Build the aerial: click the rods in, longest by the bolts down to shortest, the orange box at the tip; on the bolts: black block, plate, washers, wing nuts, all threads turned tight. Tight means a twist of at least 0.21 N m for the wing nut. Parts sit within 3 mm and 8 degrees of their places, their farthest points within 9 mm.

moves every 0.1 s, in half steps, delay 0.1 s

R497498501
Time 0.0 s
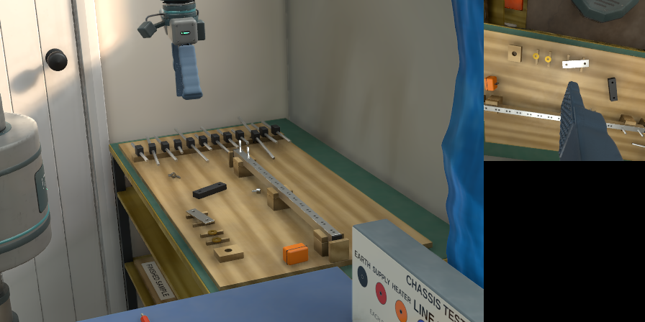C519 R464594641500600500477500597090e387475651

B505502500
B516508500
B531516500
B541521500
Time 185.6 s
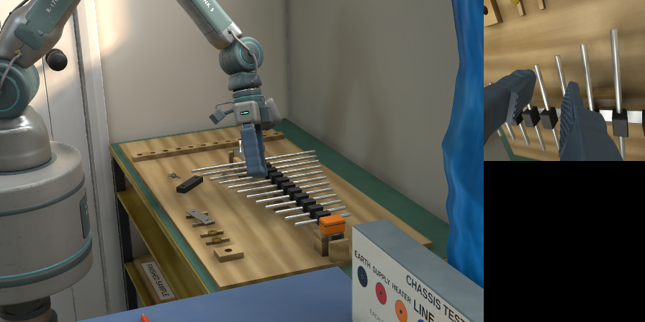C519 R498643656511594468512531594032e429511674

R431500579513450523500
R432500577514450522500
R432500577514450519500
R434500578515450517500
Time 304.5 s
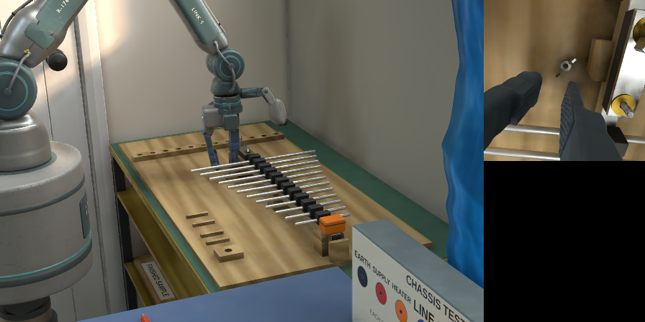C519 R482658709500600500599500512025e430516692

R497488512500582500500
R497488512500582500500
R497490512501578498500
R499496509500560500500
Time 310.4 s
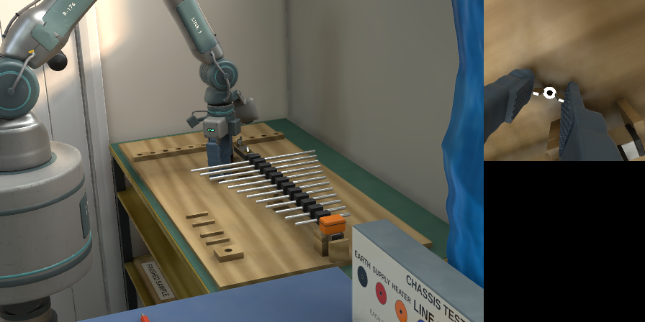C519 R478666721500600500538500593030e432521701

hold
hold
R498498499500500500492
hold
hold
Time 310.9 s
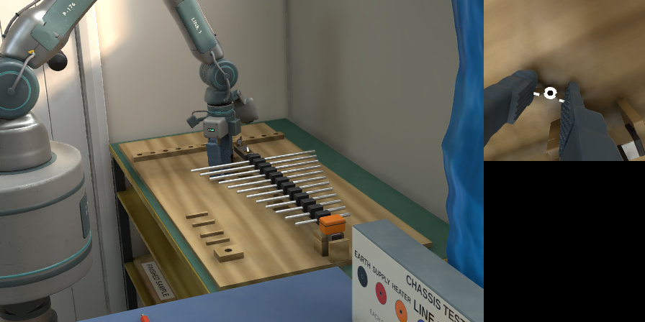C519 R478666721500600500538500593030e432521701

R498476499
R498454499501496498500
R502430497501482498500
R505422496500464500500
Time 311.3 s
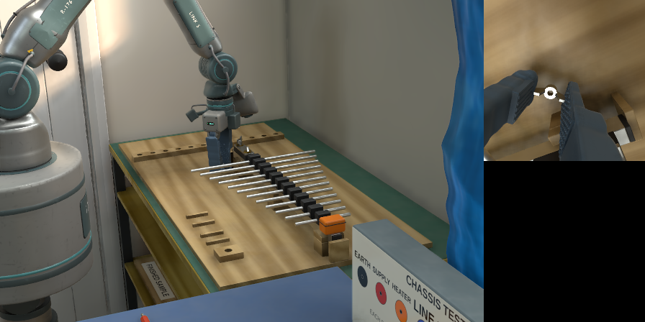C519 R478661721501600500536500593030e430518700

R511438495499442502500
R512462493499426502500
R513478492501418503500
R513478492502416501500
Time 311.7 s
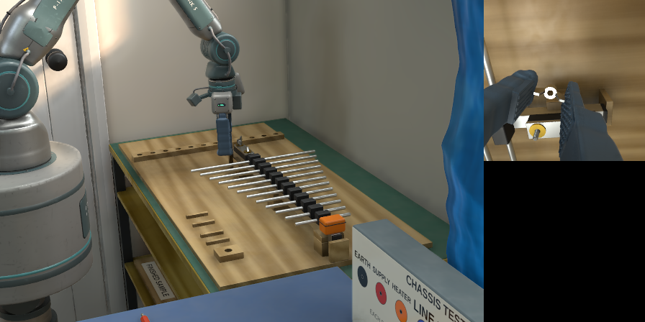C519 R480650720500600500494500600030e425513697

R511478491500416500500
R511480491500416500500
R513480492500418500500
R513478492500418500500
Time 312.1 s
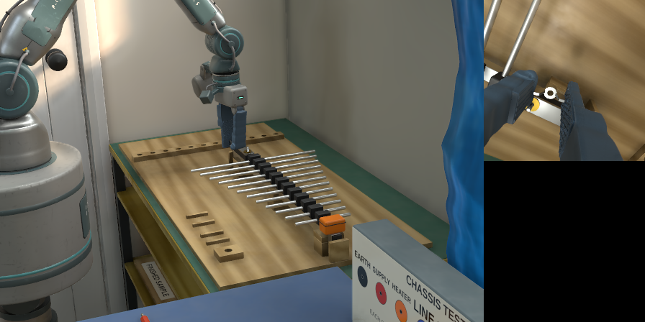C519 R483646718500600500440500580030e424511695

R511478491498416499500
R513478492498416499500
R513480492499416502500
R513478492499416502500
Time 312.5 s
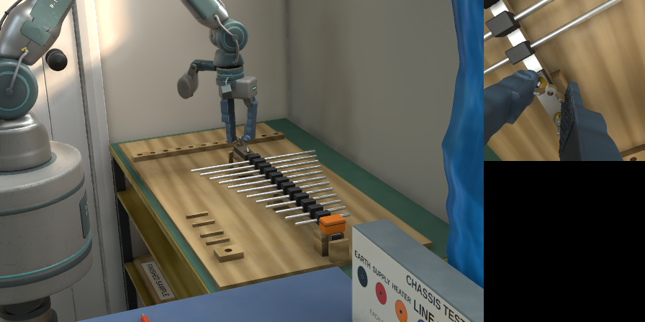C519 R485643717500600500406500534030e423510693

R513480492500416500500
R511480491498416499500
R510486492498420499500
R510496492500428500500
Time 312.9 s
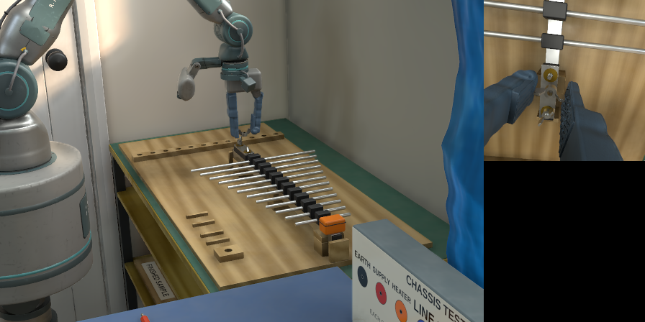C519 R488639715500600499403500476030e423510692

R506514494500454500500
R502530497500480500500
R497524501
hold
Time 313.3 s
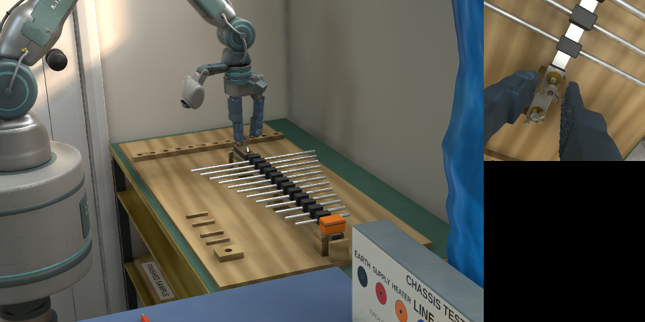C519 R489643714500600499413500450030e425511692

hold
R498498499500498500500
hold
hold
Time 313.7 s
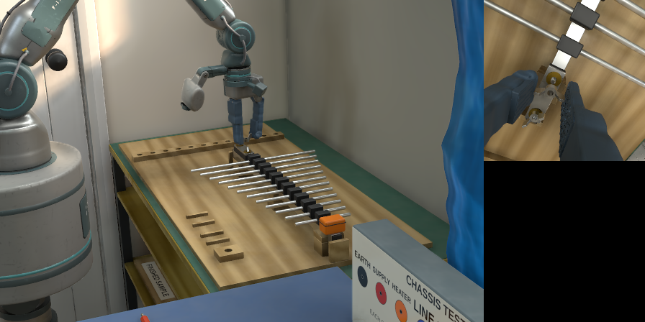C519 R489643714500600499414500450030e425512693

hold
R501502496
R503508492503498499500
R503512492
R501510496
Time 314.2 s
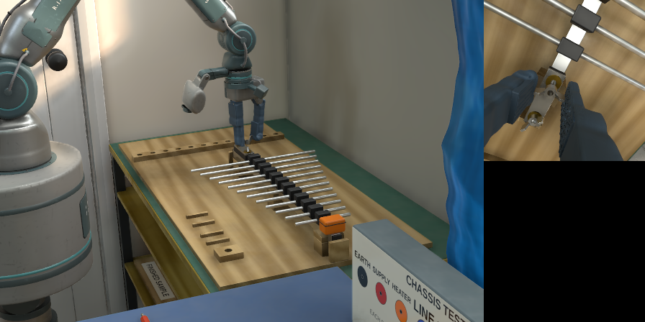C519 R490644714500600500414500449030e426513692

R498506499
R497504501498504499500
R496504502500520500500
R495504504500538500500
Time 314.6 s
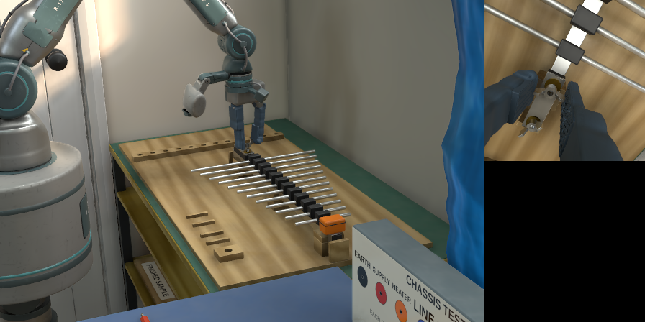C519 R490646714500600500413500451030e427513692

R497502505500556500500
R496500507500566500500
R497500508501572498500
R497502508501570498500
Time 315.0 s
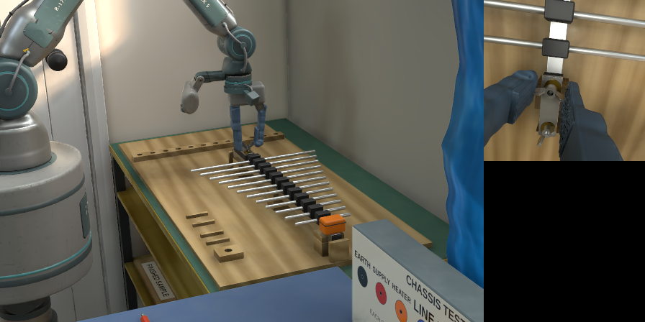C519 R489647715500600500401500488030e428514693

R498500506502548501500
R499498502502520501500
hold
R498498499
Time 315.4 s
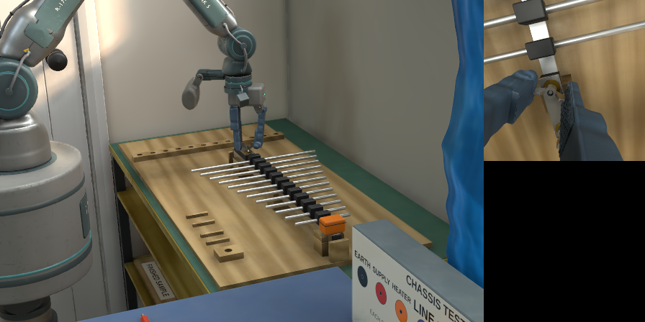C519 R489648716500600500401500516030e428514694

hold
R499498502501512498490
R501502506501554498500
R505506511500598500500
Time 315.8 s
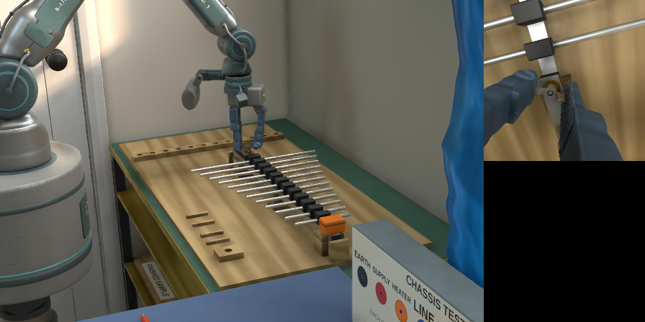C519 R489648716500600500402500522030e428514694

R508508513500622500500
R509508511501626498500
R512508508503628499500
R514508504503628499500
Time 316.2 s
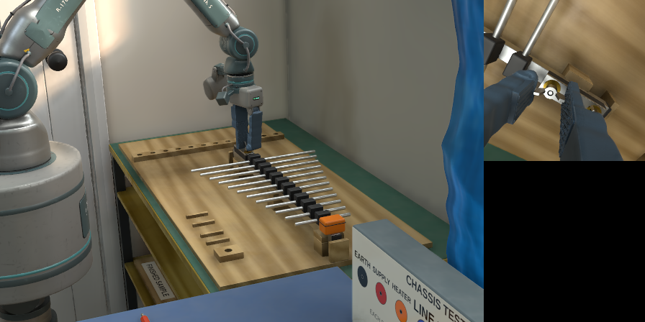C519 R491648718501600500450501587030e429516696

R514508500503628499500
R514508497503626499500
R514508493501628498500
R512508489501628498500
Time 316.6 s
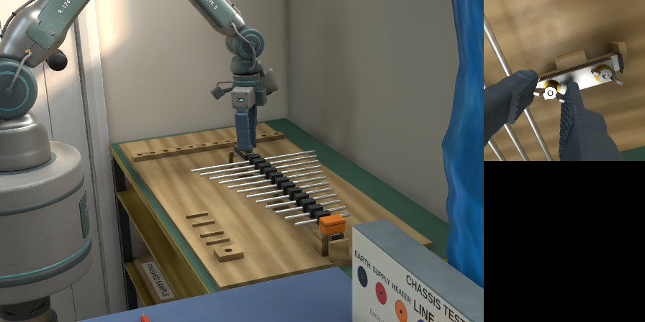C519 R494648719500600500535500594030e431517696

R509508487501628498500
R507508486501628498500
R504508483501628498500
R500508481499628497500
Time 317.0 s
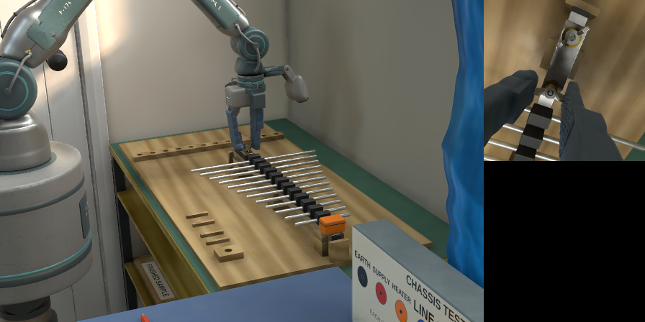C519 R497648717499600500595501532030e432518695

R496508481499628497500
R492508483499628497500
R489508483498628499500
R487508487498616499500
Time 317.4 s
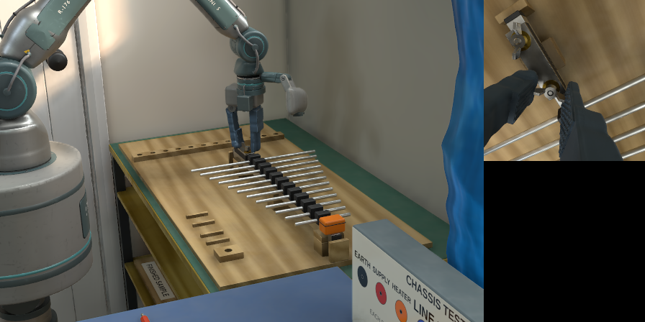C519 R496648713500600501585500447030e432517693

R489508491498574499500
hold
hold
R497508498497500501510
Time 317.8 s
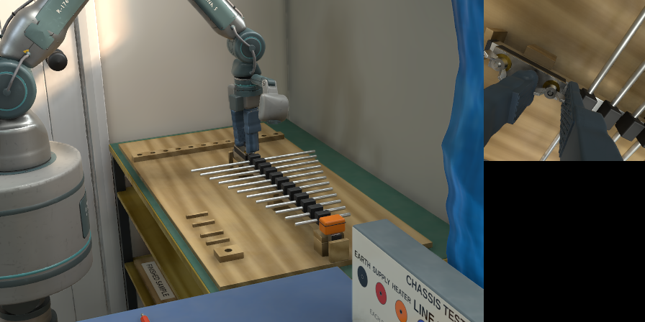C519 R495648712501600501554501416030e431516692

R497508498497500501507
hold
hold
hold
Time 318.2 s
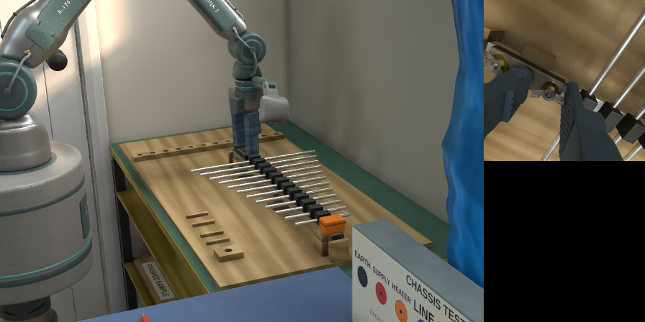C519 R495650712500600500554500416037e432517692

R499490502500472500500
R507486504500430500500
R511486509500396500500
R508490513500384500500
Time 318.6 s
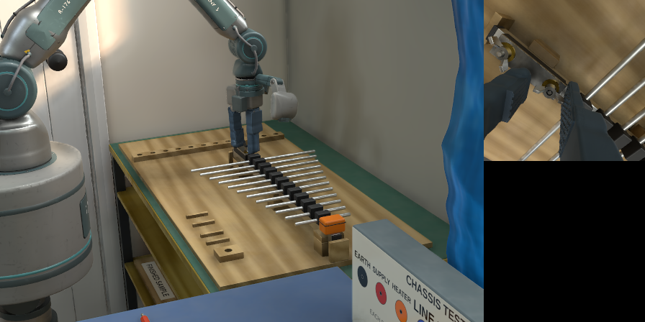C519 R496649712500600500570500429037e432517692

R503496514500384500500
R500498514501384498500
R497498515501384498500
R495498516500384500500
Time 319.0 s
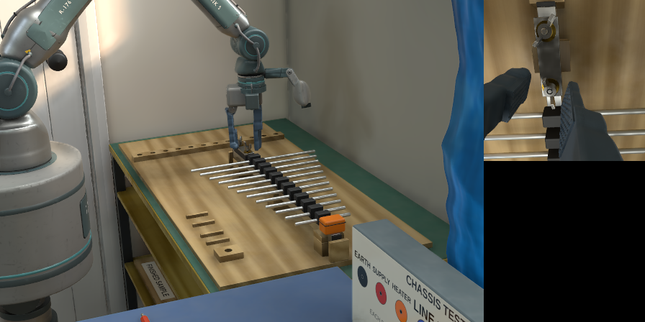C519 R497648716500600500599500511037e432518694

R491498513500386500500
R489498512500386500500
R486496510500384500500
R484496506500384500500
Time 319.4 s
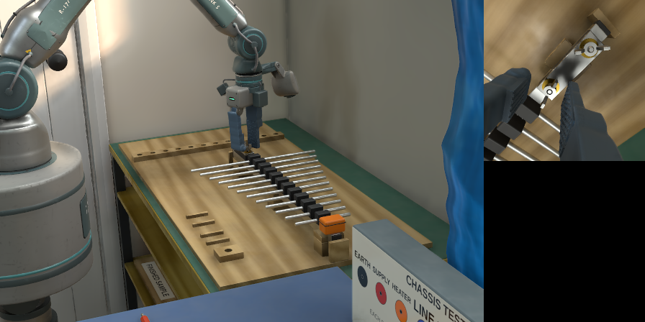C519 R496648719501600500561500579037e431517695

R482498502500384500500
R481498500500384500500
R483498496500384500500
R484498492499386502484
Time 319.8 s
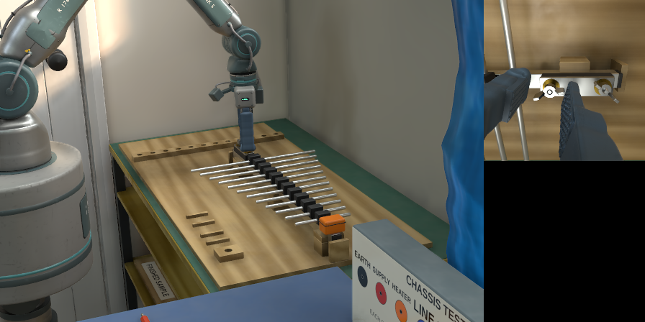C519 R492648719501600500485500599037e429516696

R489498491499414502500
R494498494499456502500
hold
R498498499500500500500
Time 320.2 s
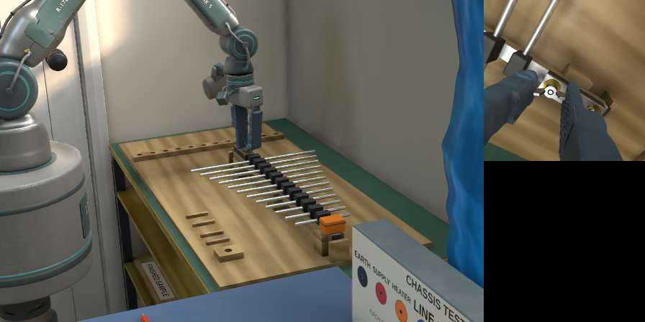C519 R491648718500600500440500580029e429515695

R502498501500528500500
R508498503500572500500
R511498502500604500500
R513498502501614498500
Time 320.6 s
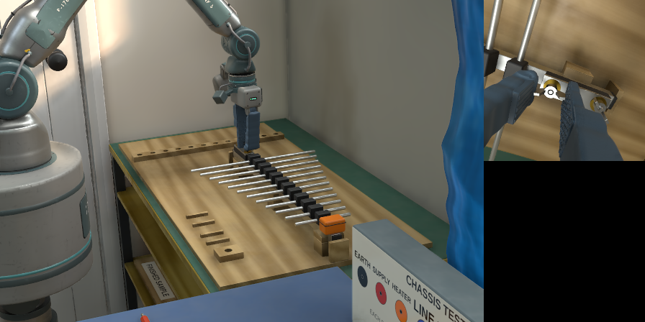C519 R492648719500600500467500594029e429516695

R513498499501616498500
R512498496501616498500
R512498493500616500500
R509498489500616500500
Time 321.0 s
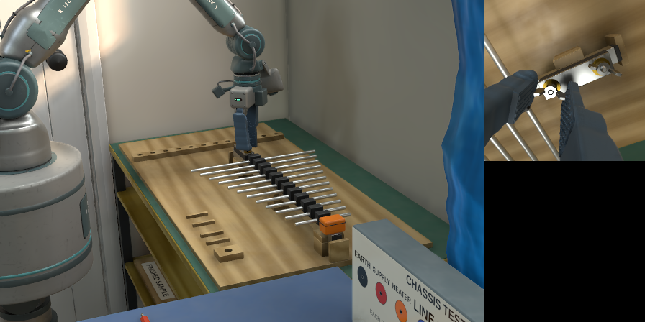C519 R495648719500600500545500589029e431517695

R508498488498616499500
R507498486499616497500
R503498485498616499500
R501498484500616500500
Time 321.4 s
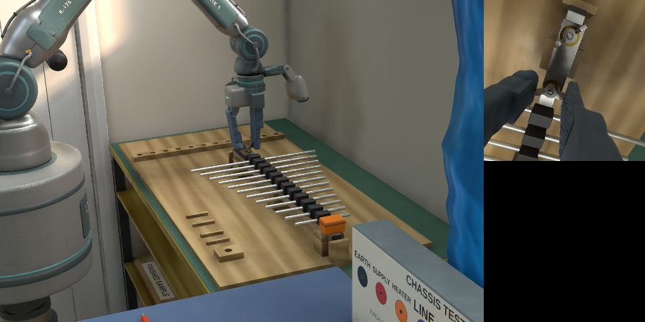C519 R496648717500600500592500539029e432518694

R497498483500614500500
R494498484498614499500
R491498484498616499500
R489498488500616500500
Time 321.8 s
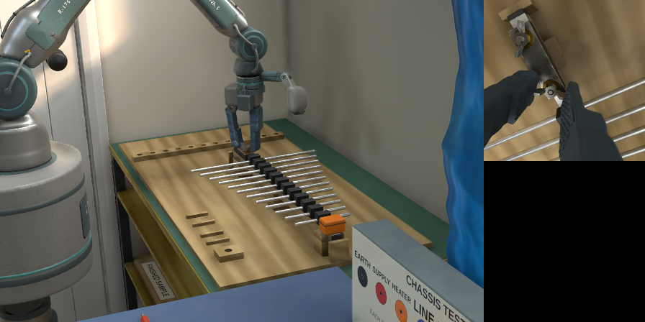C519 R496648714501600500588500452029e432517693

R491498492500588500500
R493498496499544502500
hold
R498498499
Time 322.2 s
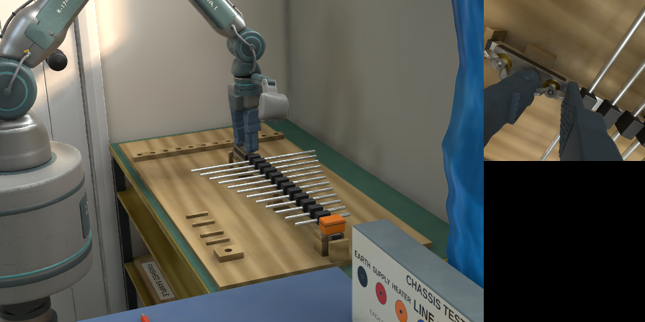C519 R495648712500600500554500416029e431516692

hold
R498498499500500500510
R498498499500500500507
hold
hold
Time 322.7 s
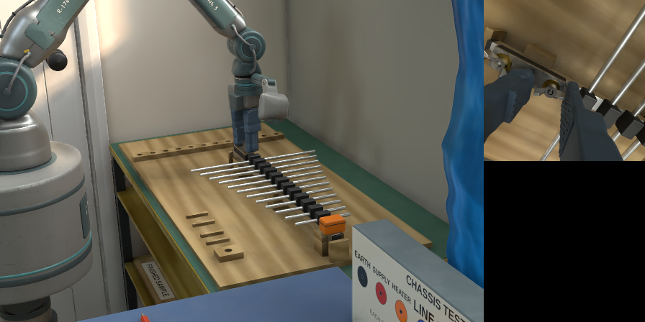C519 R495648712500600500554500416040e431516692

R500498500500490500500
R505498503500448500500
R509498508500406500500
R508496513500384500500
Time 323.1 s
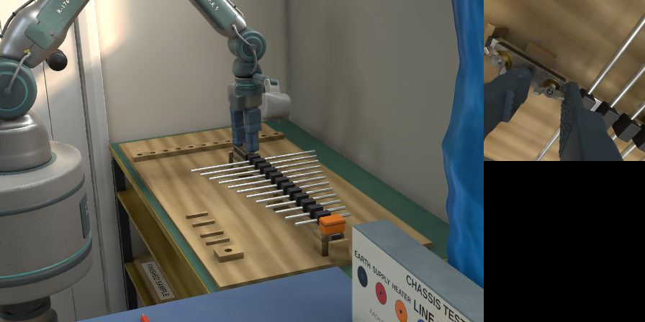C519 R496648712500600500564500423036e431517692

R506496513500380500500
R502496516501380498500
R499498516501380498500
R495498516501380498500
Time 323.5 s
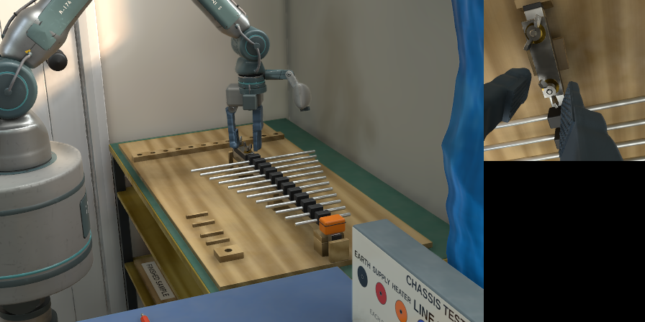C519 R497648715500600500600500494036e432518694

R491498513500380500500
R488496511500380500500
R486496510500380500500
R484498506500380500500
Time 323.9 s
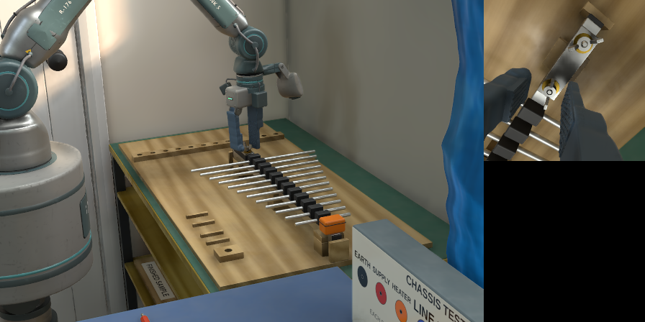C519 R496648718500600500571500570036e431518695

R482498505500380500500
R481498500500380500500
R482496498500380500500
R484498492499380502500
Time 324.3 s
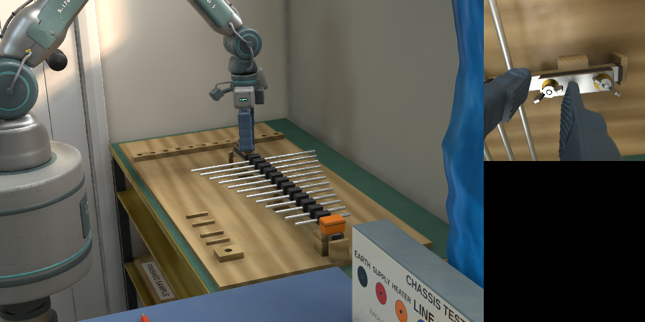C519 R493648719501600500496500600036e430516696

R487498491499390502484
R491498492500430500500
hold
hold
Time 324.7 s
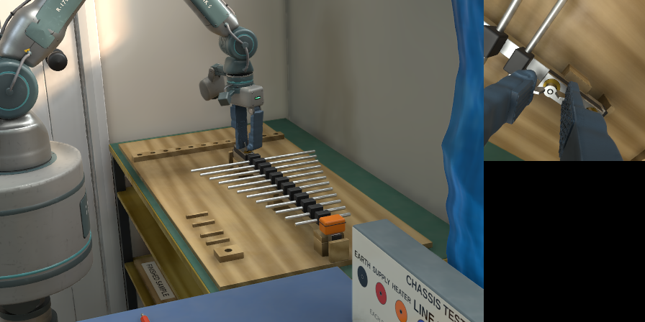C519 R491648718501600500431500573030e428515695

R498498499499512502500
R503498502499552502500
R509498504500594500500
R512498503500616500500
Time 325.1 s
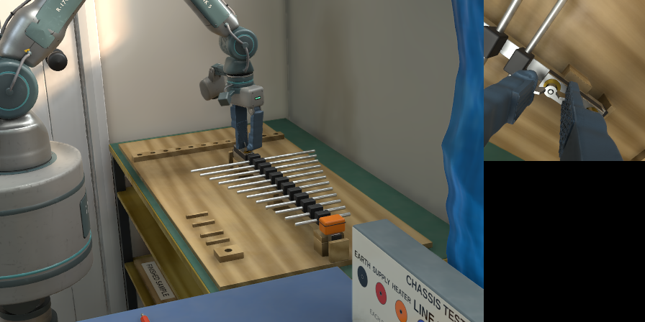C519 R491648718500600500440500580030e429515695

R513498502501620498500
R514498497501620498500
R513498494499620497500
R512498493498620499500
